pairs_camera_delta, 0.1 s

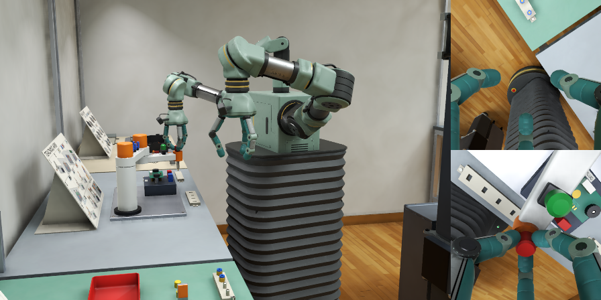R -192 -13 1911, 2 98 18, -38 -16 91, 16, tips 0 -15 146, 13 8 146, -14 8 146. L 30 4 1209, 0 98 18, -100 2 -9, 62, tips 0 38 146, 34 -19 147, -34 -19 147. Base. Camera 522, -1 -98 -18

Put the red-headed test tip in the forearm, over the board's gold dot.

R: position x=-54 y=-3 z=+21 rotation rx=-0.2 ry=-10.4 rz=-1.4 grip=-15 thumb thumb_x=+0 thumb_y=+19 thumb_z=-11 index index_x=-21 index_y=-15 index_z=-16 middle middle_x=+21 middle_y=-13 middle_z=-13 | L: position x=-1 y=+0 z=+0 grip=-1 thumb thumb_x=+0 thumb_y=+0 thumb_z=+0 index index_x=+0 index_y=+0 index_z=-1 middle middle_x=+0 middle_y=+1 middle_z=+0 | base forward=+0 left=+0 turn_left=+0.0
